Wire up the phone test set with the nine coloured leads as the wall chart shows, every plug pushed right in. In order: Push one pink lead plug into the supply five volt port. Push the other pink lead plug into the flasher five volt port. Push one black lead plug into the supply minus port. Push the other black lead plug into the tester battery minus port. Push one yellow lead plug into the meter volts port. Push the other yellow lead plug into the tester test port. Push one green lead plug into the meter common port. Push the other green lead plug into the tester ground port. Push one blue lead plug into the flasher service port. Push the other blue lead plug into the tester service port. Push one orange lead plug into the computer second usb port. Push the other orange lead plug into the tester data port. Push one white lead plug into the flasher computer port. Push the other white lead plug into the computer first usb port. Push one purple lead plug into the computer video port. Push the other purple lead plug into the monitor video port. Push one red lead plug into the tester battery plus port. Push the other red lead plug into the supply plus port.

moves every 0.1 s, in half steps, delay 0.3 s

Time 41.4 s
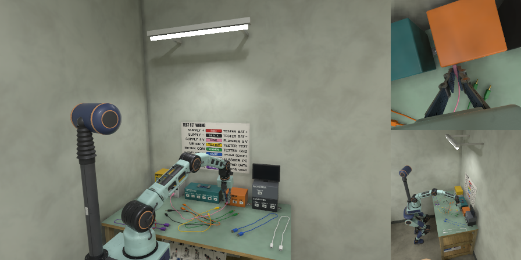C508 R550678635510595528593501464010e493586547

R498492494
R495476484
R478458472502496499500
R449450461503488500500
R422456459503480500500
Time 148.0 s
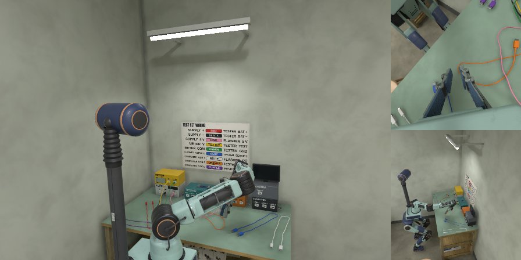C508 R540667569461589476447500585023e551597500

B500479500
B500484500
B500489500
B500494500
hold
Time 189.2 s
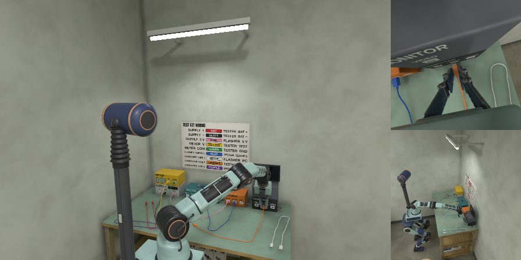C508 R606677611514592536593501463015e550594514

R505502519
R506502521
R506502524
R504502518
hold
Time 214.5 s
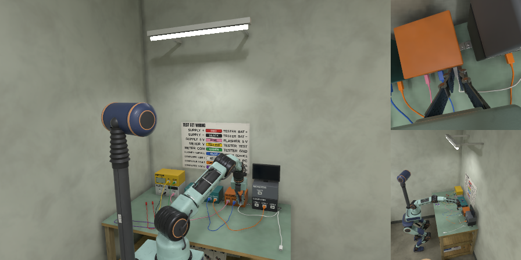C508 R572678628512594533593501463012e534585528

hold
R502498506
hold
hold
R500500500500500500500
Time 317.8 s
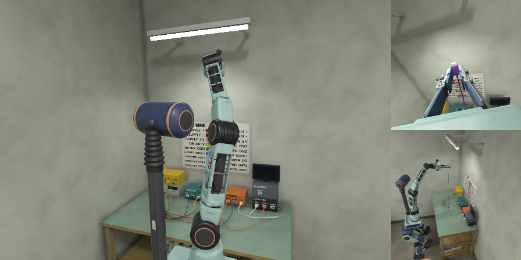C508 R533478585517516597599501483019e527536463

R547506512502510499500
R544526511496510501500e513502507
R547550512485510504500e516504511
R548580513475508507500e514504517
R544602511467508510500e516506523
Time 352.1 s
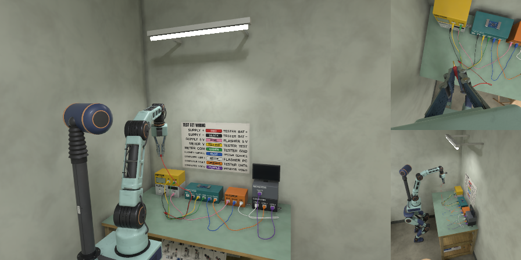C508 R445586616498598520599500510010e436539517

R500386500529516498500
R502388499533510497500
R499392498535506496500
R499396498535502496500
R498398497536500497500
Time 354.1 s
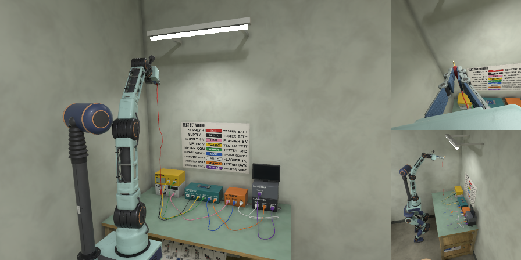C508 R444479613511521597599500489010e431534492

hold
hold
hold
hold
hold
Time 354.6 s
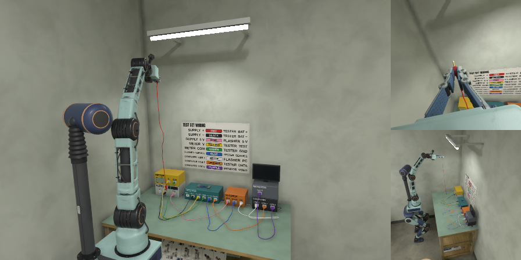C508 R444478613511519598599501489010e431534492

hold
hold
hold
hold
hold
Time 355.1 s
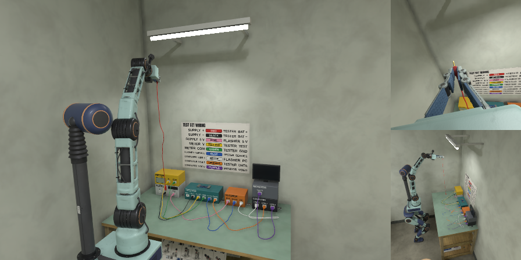C508 R444478613511519598599501489010e431534492

hold
hold
hold
hold
hold
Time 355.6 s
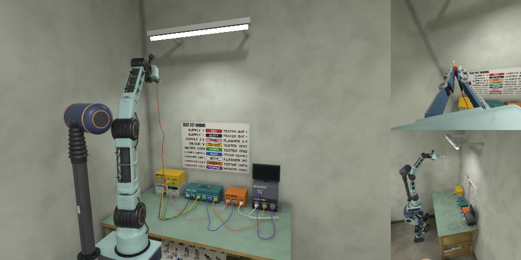C508 R444478613511519597599501489010e431534492

hold
hold
hold
hold
hold
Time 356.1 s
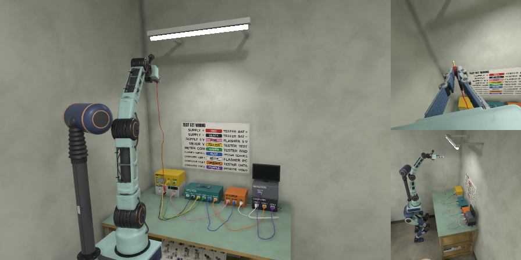C508 R444478613511519597599501489010e431534492

hold
hold
hold
hold
hold
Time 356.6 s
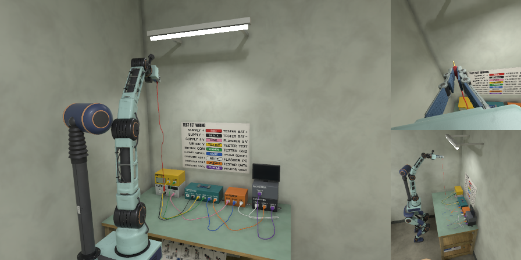C508 R444478613511519597599501489010e431534492

hold
hold
hold
hold
hold
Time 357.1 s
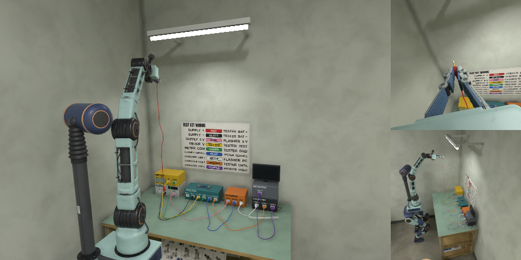C508 R444478613511519597599501489010e431534492

hold
hold
hold
hold
hold
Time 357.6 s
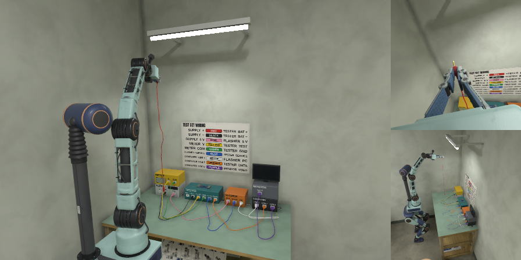C508 R444478613511519597599501489010e431534492

hold
hold
hold
hold
hold
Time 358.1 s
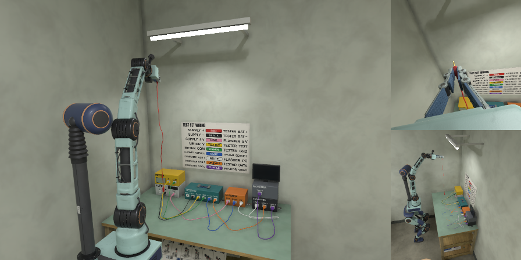C508 R444478613511519597599501489010e431534492

hold
hold
hold
hold
B500502500
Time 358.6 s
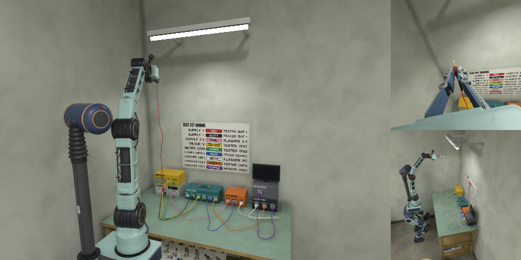C508 R444478613511519597599501489010e431534492

B500509500
B500518500
B500525500
B500528500
B500526500
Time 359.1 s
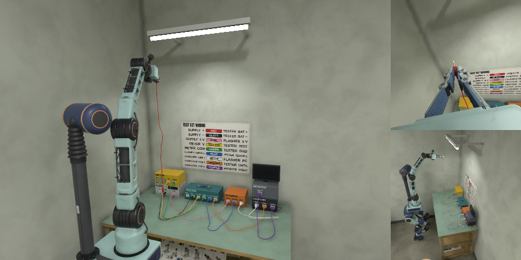C508 R442478614511519598599501489010e430534492

R500500500 B500520500
B500511500
hold
hold
hold
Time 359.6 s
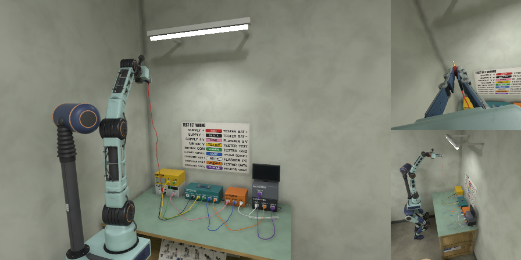C508 R429478619511519597599501489010e417534497

hold
hold
hold
hold
R498500507
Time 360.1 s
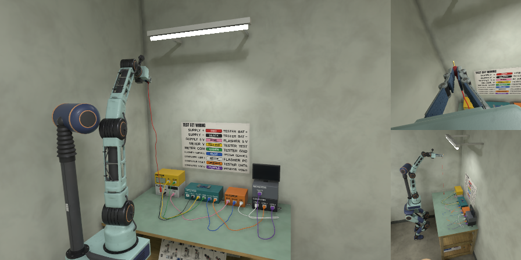C508 R430478619511519597599501489010e417534497

R497502515503500500500
R497504528504498499500
R496504531504498499500
R496504534504498499500
R494502535506498501500
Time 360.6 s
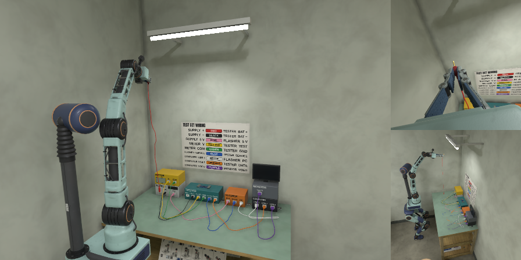C508 R429478621511518598599501489010e417534498

R494504535506498501500
R494504535504498499500
R495504532506498498500
R494504535
R494502535506498501500
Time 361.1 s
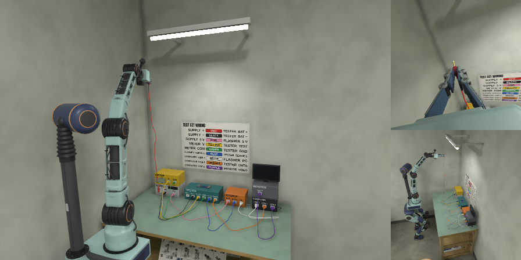C508 R428479631509514599600501491010e417535503

R494506535
R496526534498498501500
R496548534490498500500
R494580535480498500500
R494602535471498502500
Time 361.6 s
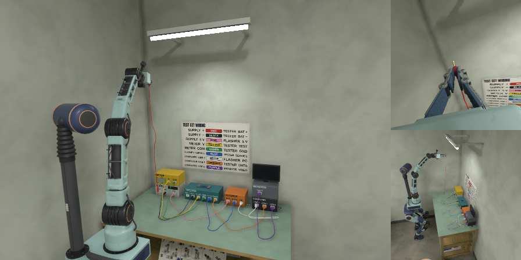C508 R427482641507512599600501493010e418535508

R495606526468498502500
R498596520468500502500
R500568510476500501500
R500542503483500501500
R500528500488500501500
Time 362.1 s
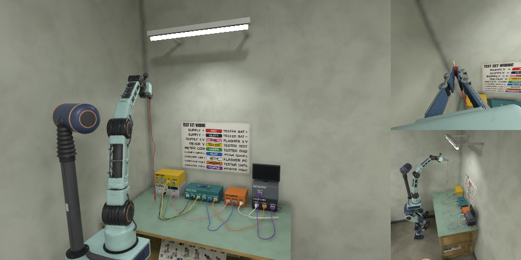C508 R426504649505532595600501494010e418536512

R499522498491500502500
R500520500491500502500
R500518500492500499500
R501520502492500499500
R499522498490500500500
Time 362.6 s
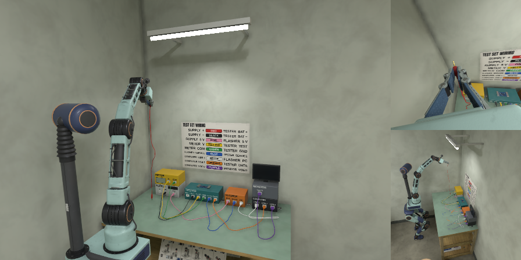C508 R426515649505545589600501494010e419537517

R497538487481500502500
R493556472473498501500
R487580454461498502500
R485596438451498502500
R486608433447498503500
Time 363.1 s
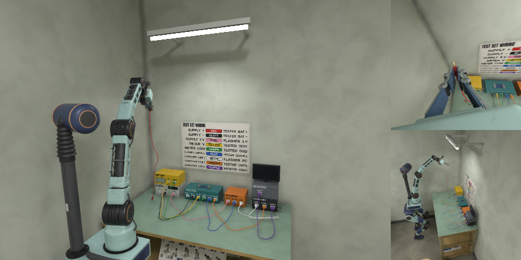C508 R425523648505556583600501494010e419538520

R490612432448498502500
R497614431453500501500
R506614432458502502500
R519614437467506503500
R532618440474510502500
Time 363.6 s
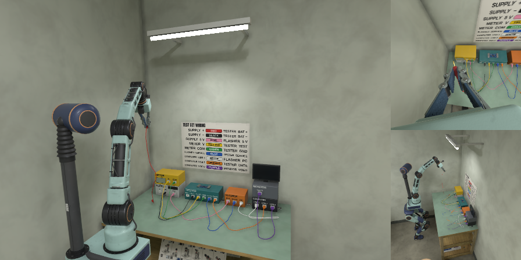C508 R422553629502587549600500495010e419538520

R541618445481512502500
R550616456487512500500
R556620474490514500500
R562620492493516501500
R567618511498516501500
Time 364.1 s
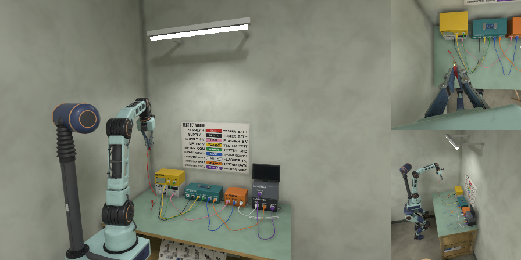C508 R431585615504595530599500487010e419535508

R568612526502516499500
R567610537503514498500
R566610545503512498500
R564612549504510499500
R560610555504508499500
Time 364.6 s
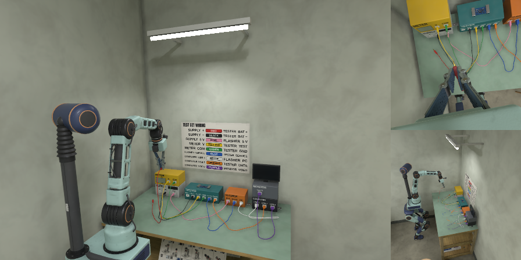C508 R447613617507596526596500474010e421536512

R555608558502506499500
R551610562502504499500
R548610562502504499500
R541604559
R537602557
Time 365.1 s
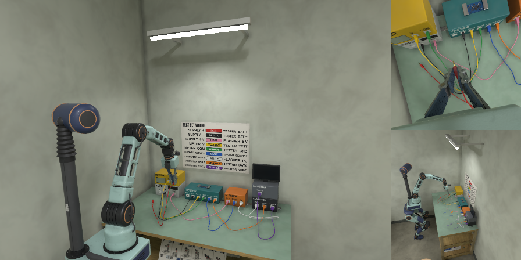C508 R463644631509596526594501466010e429544532

R534596557
R529578556
R523558558
R518534552
R512516541
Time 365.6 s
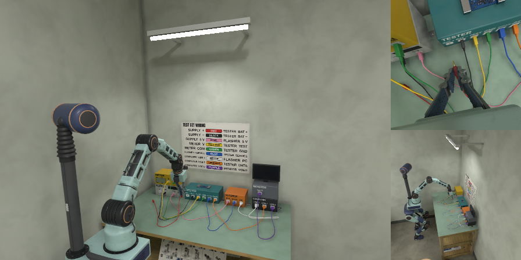C508 R474672646509596526593501464010e439561554

R507504525
R501502512
R501498504502502499500
hold
hold
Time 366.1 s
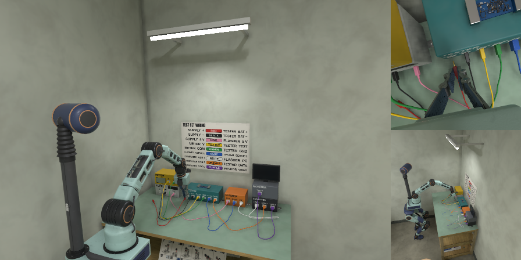C508 R478679656509596527593501465010e442574563

hold
R497498500
R496496501503500500500
R497496502
R501498504
R503500508
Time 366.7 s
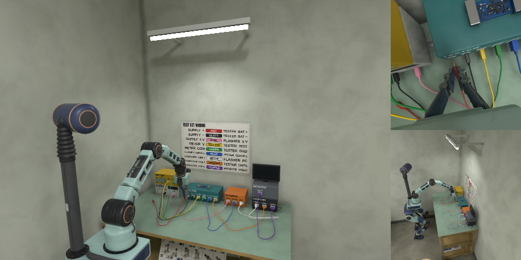C508 R477679657510595528593501464010e442573563

R505502509
R503500510
R503500510
R503500510
R505500509
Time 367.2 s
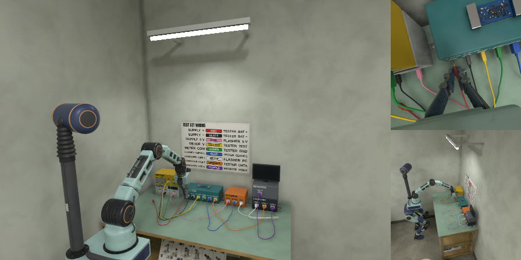C508 R478678658510595528593501464010e442574564

R504498512502500499500
R505498514
R504496515
R505496516
R504496515
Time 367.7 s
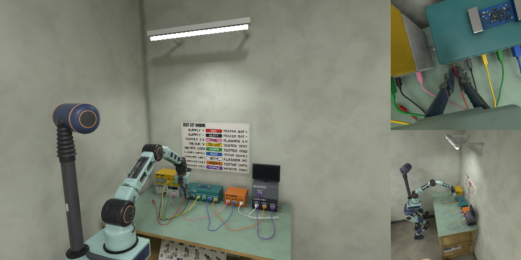C508 R479679660510596527593501464010e443577565

R506498518
R508498519
R507498522
R506498518
hold
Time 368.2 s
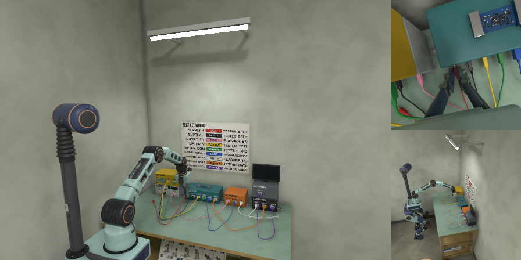C508 R480679662510596527593501464010e443580567

R504498515
R503498510
R502498506
R501498502
R499498498
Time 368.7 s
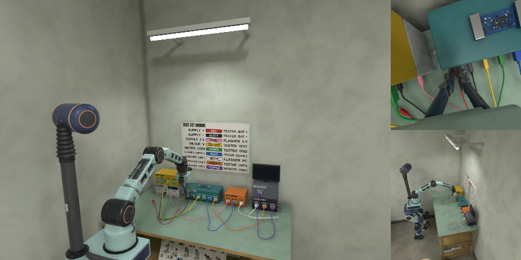C508 R480679663509596526593501464010e444581568

R498498497
hold
hold
R500498500
hold
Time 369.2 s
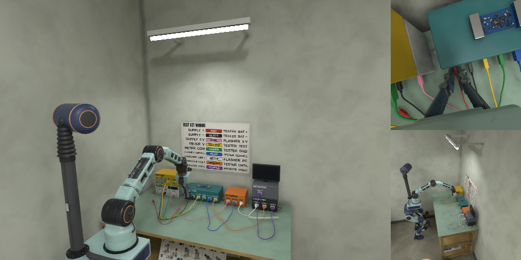C508 R480679663510595528593501464010e443579567

hold
hold
R500500500
hold
hold
hold
R500500500500500500510
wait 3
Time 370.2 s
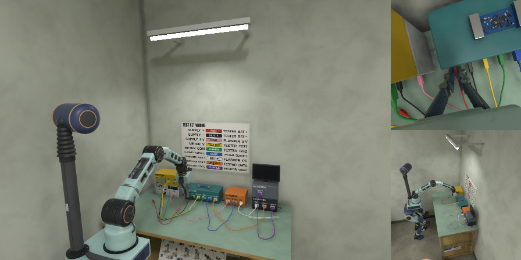C508 R480679663510595528593501464010e443579567

hold
R495486491
R490468477
R474448460500496500500
R450444443500490500500
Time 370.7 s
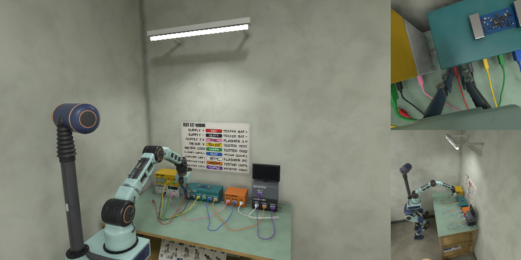C508 R480679663510595528593501464020e443579567

R424452432502482499500
R405470427502474499500
R398484427502472499500
R395488430501470502500
R388490450501466502500
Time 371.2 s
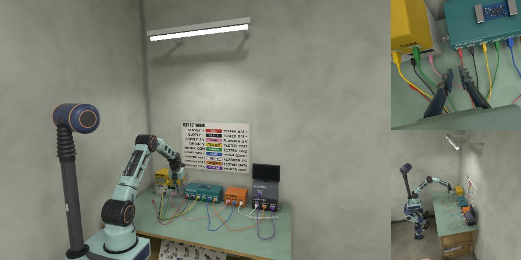C508 R466666649508595531596501473020e438562555

R385496483503460500500
R392506528503456500500
R412512569501456502500
R429522594502458503500
R438530596504464502500
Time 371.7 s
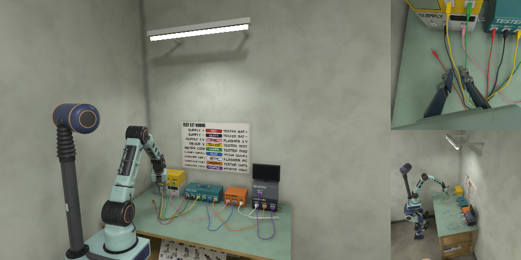C508 R434664639497593536600500510020e430549542

R458536570504476502500
R480542536502488503500
R496532511
R501516502503500500500
hold
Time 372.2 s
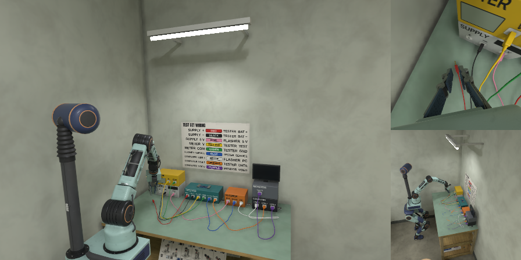C508 R420671658486593534593501536020e432562556

hold
R503498500500500500500
hold
R501506502
R500528500
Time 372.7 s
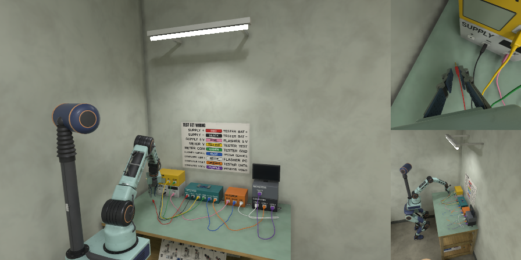C508 R420674659485592535593501536020e433564558

R500548500500502500500
R500548500
R500534500
R500516500
R500504500500500500480
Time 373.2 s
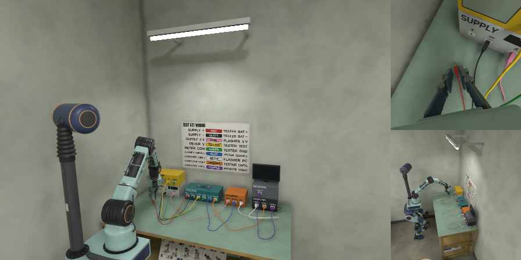C508 R421682659486592535593501536020e434568561

hold
hold
hold
hold
hold
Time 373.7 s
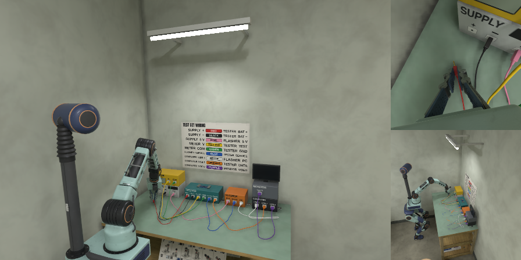C508 R421684659486592536593501536011e434569562

R500496500
R500474500
R500452500500506500500
R499436508500522500500
R499440518500542500500
R500460526499556498500
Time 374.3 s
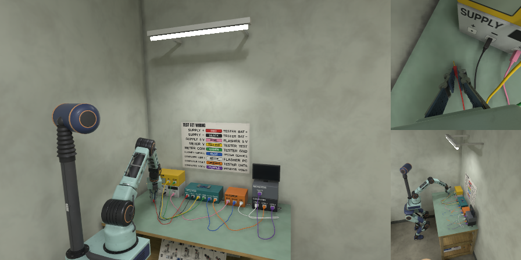C508 R421681659486592536594501535010e433566560

R499484528499564498500
R497496532502566499500
R501504534502560499500
R509524544502542499500
R514542547500522500500
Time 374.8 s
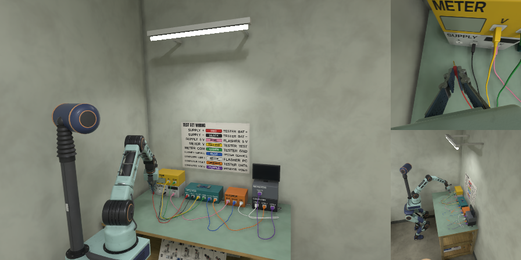C508 R420670664502593537599502490010e415565561

R516538543500508500500
R513522533
R508510519
hold
hold
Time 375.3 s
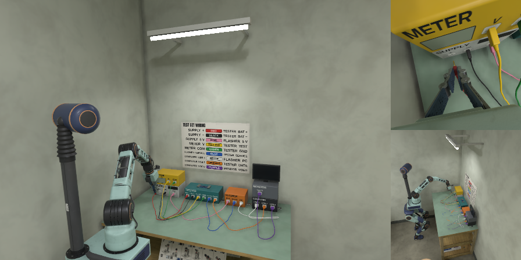C508 R423677676513593535593501464010e410579571

R500500500
hold
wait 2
R501500504
R502500509
R503502510
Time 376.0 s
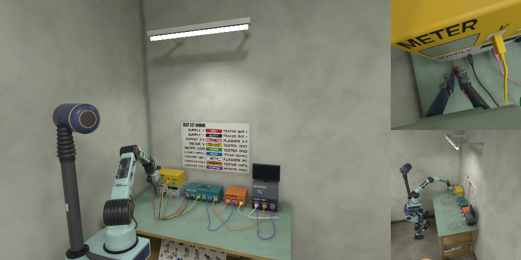C508 R424678677512593535593501464010e410579571

R505500509
R506498511502500499500
R506500511
R504502512
R505500514
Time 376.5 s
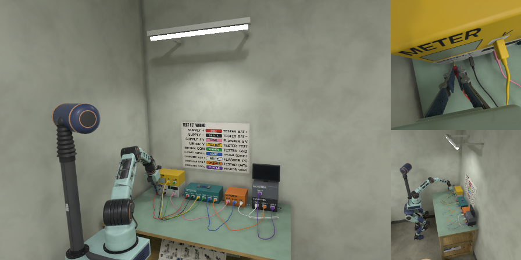C508 R424678679513593535593501464010e411582573

R507502515
R507502515
R508502517
R508502519
R510502523
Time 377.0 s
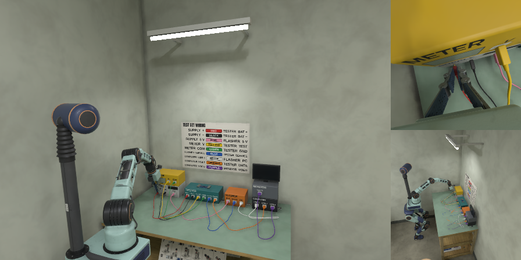C508 R425678681513593534593501464010e412585574

R508502519
hold
hold
R507502515
R505502509
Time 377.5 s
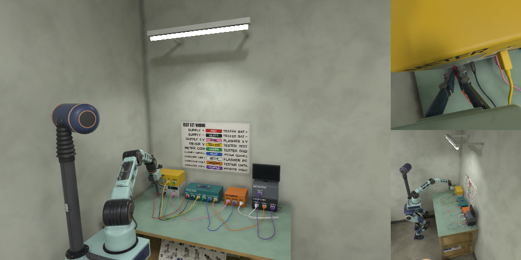C508 R426678682512594533593501464010e413587575

R504502505
R501500502
R502500499
hold
R502500499
